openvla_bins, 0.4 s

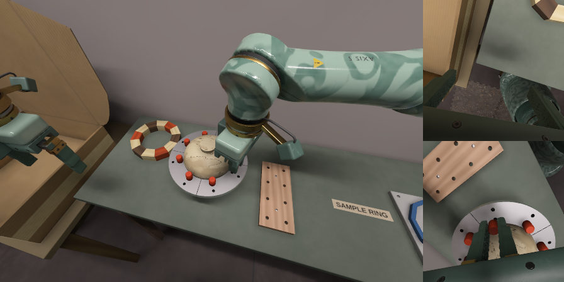R 56 53 363, 0 66 75, -60 60 -53, 14. L -334 46 334, 0 65 76, 99 11 -10, 110. Base. Camera 431, 0 -65 -76

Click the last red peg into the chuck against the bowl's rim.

126 129 128 128 128 128 0 128 128 128 128 128 128 255 128 128 128
